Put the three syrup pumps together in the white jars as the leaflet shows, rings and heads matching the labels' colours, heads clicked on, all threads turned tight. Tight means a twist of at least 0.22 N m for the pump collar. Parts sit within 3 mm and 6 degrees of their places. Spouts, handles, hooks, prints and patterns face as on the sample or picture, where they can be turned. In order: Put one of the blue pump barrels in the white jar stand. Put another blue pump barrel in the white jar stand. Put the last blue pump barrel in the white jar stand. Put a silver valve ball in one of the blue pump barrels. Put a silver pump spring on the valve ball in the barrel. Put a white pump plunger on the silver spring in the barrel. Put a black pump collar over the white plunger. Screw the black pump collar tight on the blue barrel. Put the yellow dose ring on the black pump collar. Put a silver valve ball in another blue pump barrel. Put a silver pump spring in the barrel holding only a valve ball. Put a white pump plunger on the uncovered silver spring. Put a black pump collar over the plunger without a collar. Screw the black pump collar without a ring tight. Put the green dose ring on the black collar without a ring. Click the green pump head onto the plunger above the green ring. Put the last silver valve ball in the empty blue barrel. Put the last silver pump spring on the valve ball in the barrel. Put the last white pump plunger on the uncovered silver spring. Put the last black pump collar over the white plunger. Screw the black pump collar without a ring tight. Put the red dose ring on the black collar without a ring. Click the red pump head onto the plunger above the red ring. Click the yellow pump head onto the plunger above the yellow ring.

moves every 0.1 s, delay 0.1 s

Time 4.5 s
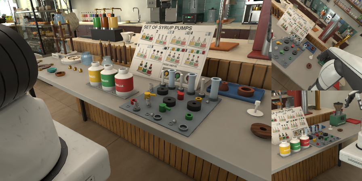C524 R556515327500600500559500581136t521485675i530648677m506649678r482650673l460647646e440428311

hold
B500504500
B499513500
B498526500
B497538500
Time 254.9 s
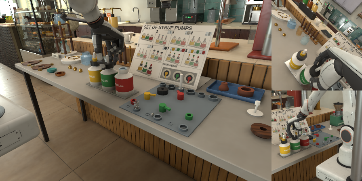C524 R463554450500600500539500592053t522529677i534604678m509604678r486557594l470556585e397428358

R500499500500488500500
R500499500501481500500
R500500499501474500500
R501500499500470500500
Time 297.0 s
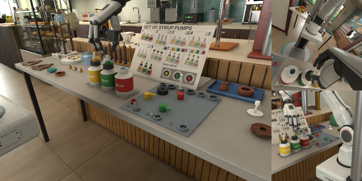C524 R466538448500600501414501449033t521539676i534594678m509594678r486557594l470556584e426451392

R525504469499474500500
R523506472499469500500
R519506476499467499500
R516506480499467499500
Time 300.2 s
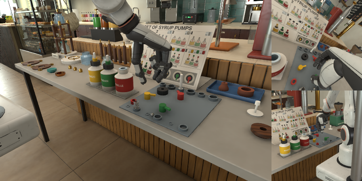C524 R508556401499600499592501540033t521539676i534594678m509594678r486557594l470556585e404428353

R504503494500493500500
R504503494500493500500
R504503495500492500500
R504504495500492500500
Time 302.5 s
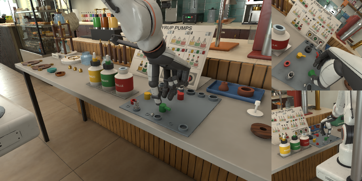C524 R518571390500600500568500573033t521539676i534594678m509594678r486557594l470556585e425435351

R498516500500499500500
R498519500
R499516500t501502500i500498500m500497500
R499509500t501504500i500496500m500495500
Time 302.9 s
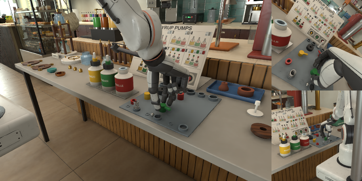C524 R517576391499600500567501574033t521539676i534594678m509594678r486557594l470556585e428437352

R499502500m500495500
Rt500503500i500496500m500495500
Rt500503500i500496500m500495500
Rt500503500i500496500m500495500
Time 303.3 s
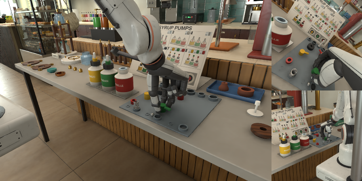C524 R517579391500600500567501574023t522544676i534589678m508587678r486557594l470556585e430438352

Rt500503500i500496500m500495499
Rt500498500i500496500m500500499
Ri500495500
Rt500506499i499499500m500497499r500500499l500500499
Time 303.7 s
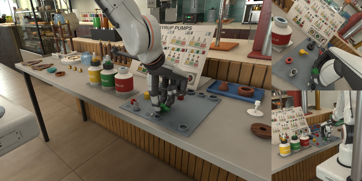C524 R517579391500600500567500574020t522543677i534584678m509585678r486557594l470556585e430438352

Rt501513498i499499499m500494499r500500496l501500496
Rt501510498i499500499m500496499
R499498500i500497499m500496499r500500496l501501496
R499490501500501500500t500509498i499495499m500495498r500500496l501501496
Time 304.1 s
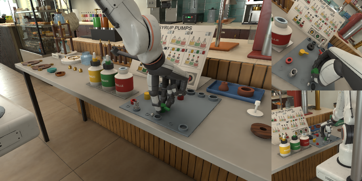C524 R517579391500600500567500574017t522546677i533585678m509584678r486557590l470556581e430438352

R499480503500502500500t500510497i499495498m500494497r500500496
R493469509500505500500r500501496l500501497
R486463515500508500500r500501496l500501497
R485468516500510500500r499501496l500501497
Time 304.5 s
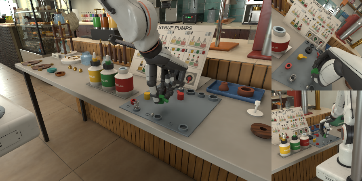C524 R515569393500600500572500570017t522546676i533585678m509584678r486557585l470557577e423435352

R486480515500510500500t501512497i499495499m500494498r499501497l500501497
R487485514499509501500t501514496m500493497r499501497
R488484514499509501500i499494498r500502498l500501498
R489486512500509500500m499492497
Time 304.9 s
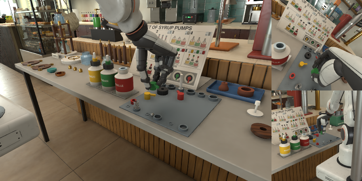C524 R509560400499600499581501559017t522546676i533585678m509584678r486558581l469559573e410430353

R491490510500509500500r500502499
R492493509500508500500
R493493509500507500500
R492493509500507501500
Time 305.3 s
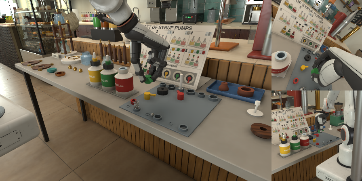C524 R505556403500600499587500549016t522546676i533585678m508583678r486560580l469559572e403428353

R492492508500508501500
R492493508500508500500
R492493508500507500500
R491492510500508500500
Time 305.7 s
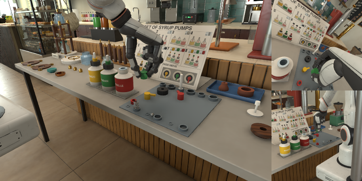C524 R502552408499600500593501537016t522546676i533585678m508583678r486560580l469559572e399428352

R490491512500511500500
R489491513500512500500
R489490514500513500500
R489491513500513500500
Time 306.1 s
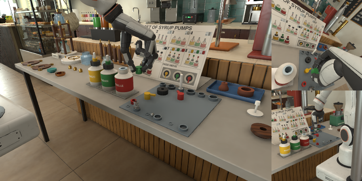C524 R497549413500600500598500522016t522546676i533585678m508583678r486560580l469559572e395427352

R484489518500517500500
R476485528500524500500
R470482535499529500500
R468483538499530501500
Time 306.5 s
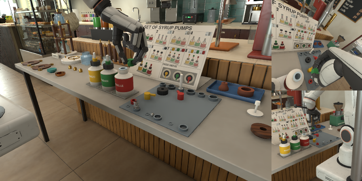C524 R488543422501600500600499490016t522546676i533585678m508583678r486560580l469559572e394427353

R467485539500527502500
R466487540500523502500
R466490539500518502500
R467494537500512502500t500514496r499501499
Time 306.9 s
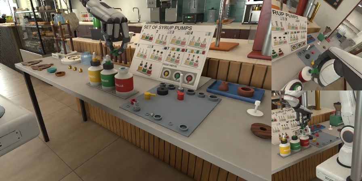C524 R474536439502600500588498453016t522546676i533585678m508583678r486560580l469559572e397429365

R472499531500507503500
R481504521
R491506510
R496504503
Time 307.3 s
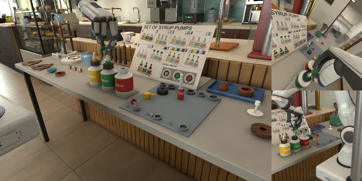C524 R464536450501600499583499445016t522546676i533585678m508583678r485561579l469559572e398432375

Rt499511497i499496499m500493497
Rt499509497i500497499m500494497
hold
hold
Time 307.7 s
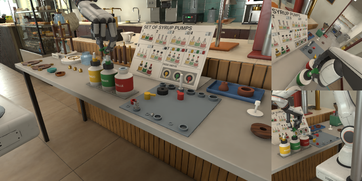C524 R462537451500600500584500445017t521546676i533585678m508583678r485561579l469559572e398432376

Rt500510498
R501499498
hold
Rt500511497
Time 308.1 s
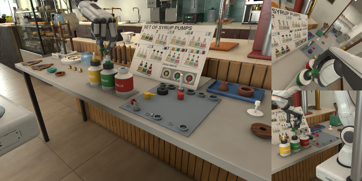C524 R463537451499600500584500445017t521546676i534584677m508583677r485561579l469559572e398432376

Rm500493497
Ri499496499
Rt500512497
R500500498
R500501498500499500500m500492497
R500502499500498500500
R500501499500498500500
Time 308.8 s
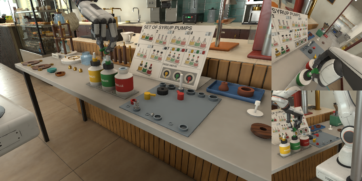C524 R463537450499600500584500446017t521546676i534585678m509583677r485561579l469559572e398432375

R501501499500498500500t500513496
R501500499500498501500i499495498
R500501499t501514496m499491496
R500502498500499500500
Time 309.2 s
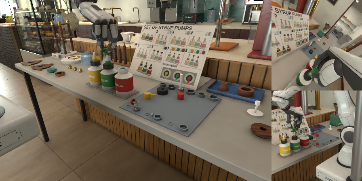C524 R463538450499600499586501449016t521546676i534585678m509584678r485561579l469559572e398432375

R500504498
R500504499
R500505499
R499505499
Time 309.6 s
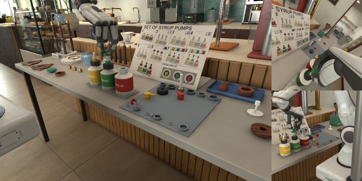C524 R463540450499600499586501449016t522546676i534585677m508583677r485561579l469559572e398432376

R499505499
R500506499
R500508499
R500499499
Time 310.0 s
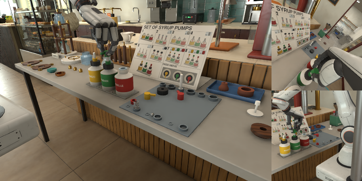C524 R463541450499600500586501450016t522546676i534584677m508583677r485561579l469559572e398433376

hold
hold
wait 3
R500501498t501520494i498492498m500489495r500500501l500500501
Rt503534487i497485495m500483491l501499501
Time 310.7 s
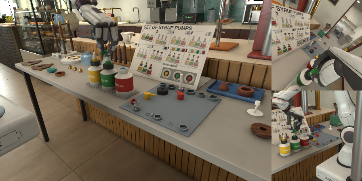C524 R463541451499600499586501449016t522546676i534584677m508583677r485561579l469559572e398433376

Rt504541482i497481493m499479489
R500503498l501500500
R500505498r500501499
R500507498
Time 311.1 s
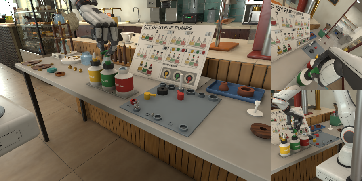C524 R463541450499600499586501449013t522548676i534584677m508583677r486560580l469559573e398433376

R500508499t503538484l500500499
R499510499
R499512498
R500513498t504539483i495481493m500481492
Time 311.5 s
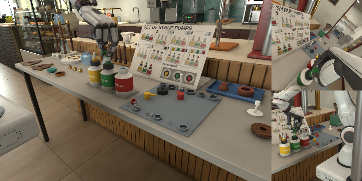C524 R463542451499600500586501449013t522549675i535584677m507582676r486561580l469559572e398433376

R500515498500500501500
R500500499500500500500
hold
R501498499500500500500
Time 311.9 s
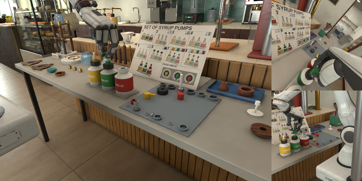C524 R463543451499600500586501450013t522549675i534585678m506582677r486561580l468559572e398433376

Ri496479492m501480490
hold
R500499499
Rt503535486i497481493m500482491r500501499l500501499
R499499499500498500500t502528489i497485494m501485493
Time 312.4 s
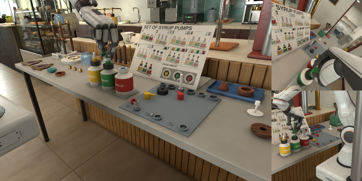C524 R463542450499600500586501449013t523549675i534585678m507583677r486561580l468559572e398433376

R499499499500496500500t501527490m501486493
R499499499500496500500i496486495l501500500
R499499499500496500500t500519494i498490497m500490496
Rt500506498i500497499m500497499l500500501
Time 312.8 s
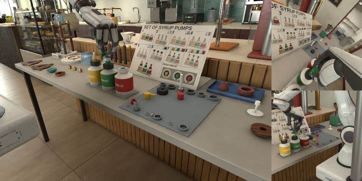C524 R463542450499600499589501454014t524549676i534585678m508583677r486562579l468560571e398432375

Rt499500500i500501500m500501500l499500500
Rt499499500m500501500
Rt499499500i499502500m500502500
Rt500498500i500502500m500503500l501500500
Rt499494500i500505500m500508500r500499502l501500502
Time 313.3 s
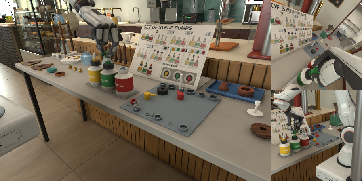C524 R463542450499600499589501455019t524546676i535588678m508585678r486562579l467560571e398432375

Rt498494500i499506500m500509500r500499505l502497506
Rt498496500i499503500m500505500r500495507l502496508
Rr500498506l501498504
R500498499i500499500l501498504
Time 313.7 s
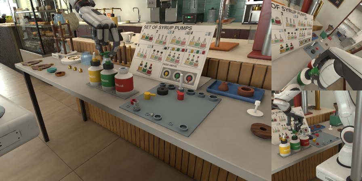C524 R463542450499600499589501455032t522540676i534593678m508593678r486558585l469556578e398432375

R500492499r500500503l501498504
R500486499r500500503
R500484499r500500503l501500503
R499487499r500500503
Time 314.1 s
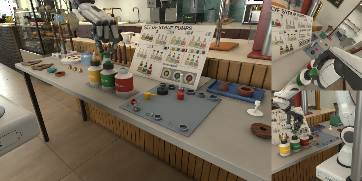C524 R463538451499600500589501455031t522540676i534593678m508593677r486558590l470554582e397432373

R500492499r500500503l500501502
R500497499r500499502
Rr500499502
hold
Rt500500501i500501500m501500500
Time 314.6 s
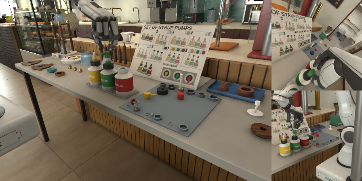C524 R463535451499600499589501455031t522540676i534593678m508593677r486557594l469555585e397431372

Rt499493502i499510502m500493496
Rt499476504i496528504m499476478
Rt500458501i492543500m499469453
Rt501455497i493541496m500481446
Rt501469495i492526494m501497459
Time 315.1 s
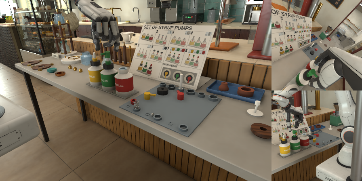C524 R463536451499600499589501455058t521515680i530622682m507567651r486557594l469555585e397431372

Rm501501478
Ri497502499m501499490
hold
R501499497t500503501i500498500
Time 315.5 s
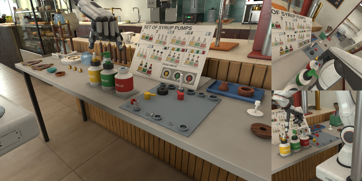C524 R463536451499600499589501455097t522484675i522644678m509563607r486557594l469555585e397431372

R504496492t500509501i500490501m500500499
R508495484500499501500t500511501i500488500
R515500473500495500500t499512500i499491499
R521507464500491500500t499512500i499491499
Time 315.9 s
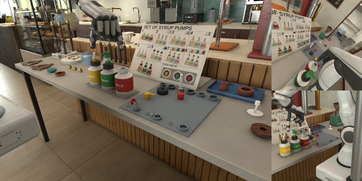C524 R465534447498600499590501456084t522493677i522635679m509562606r486557594l469555585e396430370

R524512459500485499500t500513500i500488500
R525515457500480498500t500513500i500487500
R525517456500476498500t500512500i500487499
R524518457500473498500t500511500i500487491
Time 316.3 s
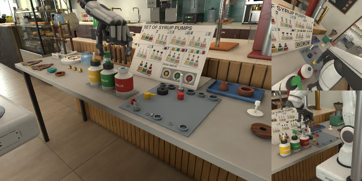C524 R475540431499600499597501476061t521509677i521621678m509562605r486557594l469555585e393427357

R522519459500471498500t500509496i501488484
R520518463501472498500t500509490i502489481
R514513473501480498500t501510482i502490488
R508505485501490497500t501505488i502490495
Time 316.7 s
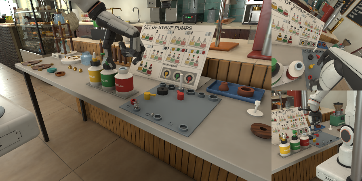C524 R486548414500600499598501519037t521523672i523602661m509562605r486557594l469555585e389426348

R504503491500494498500t501504491i501490500
R504503492500495499500t501508494i500495500
R504504492500495499500t502512495i501495500
R504504492500495500500
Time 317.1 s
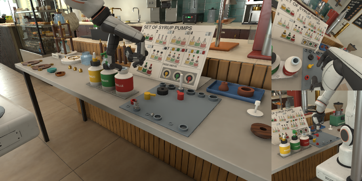C524 R489551410502600500595498531023t523532657i524591657m509562605r486557594l469555585e389426348

R504504493500495500500t501506500
R505503493500494499500t500501500
R504503492500494500500t500501500
R504503492501495500500t500503500
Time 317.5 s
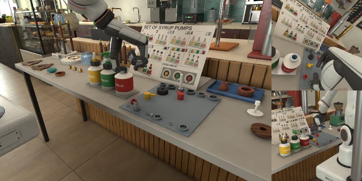C524 R491553407502600500592498539012t524542655i525588657m509562605r486557594l469555585e390427348

R505503492501495499500t500500499i500499500
R504504492500495500500t500504498i500495498m500500498r500500498l501500498
R503504492500495500500t500503500i500499500m500500501r499500500l501500500
R504504493500495499500t500504500i500497499m500500499r500500499l500500499
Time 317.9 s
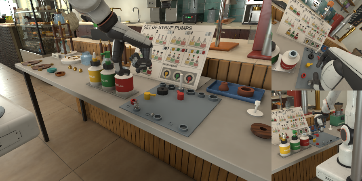C524 R493554404502600501589498546010t524543654i525588657m509562605r486557594l470555585e392427348

R504504493500496499500t500501501i500502501m500500501r500500501l500500501
R503504493500496500500
R503503494500495500500
R504503493500495500500
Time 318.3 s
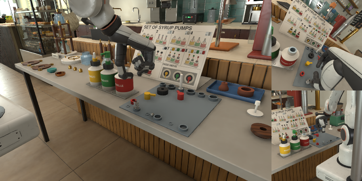C524 R495556401503600501586497551006t524546654i525586656m509561605r486557593l470555584e394427349

R504504493500496500500
R503504494501496499500
R503504494501495499500
R503504493500495500500
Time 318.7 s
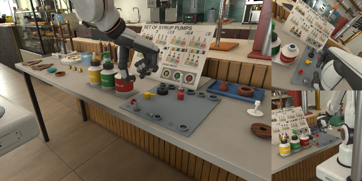C524 R497558398502600501582497557007t524546655i525587657m509562605r486557594l470555585e397427349

R504504492500495500500
R508510485500492500500
R513517478500488500500
R517523473501487499500
